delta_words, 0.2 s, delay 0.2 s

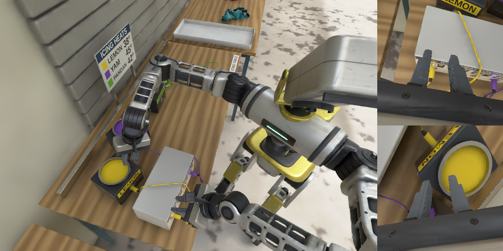R -212 679 397, -25 96 -12, -85 -28 -46, 27. L -33 674 236, -70 66 26, 34 0 94, 27. Base. Camera 1662, 0 77 64, 100 0 0

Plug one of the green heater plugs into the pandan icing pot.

R left 22 up 2 away 99 tipnear 14 cw 20 tipleft 1 L right 0 B500500500
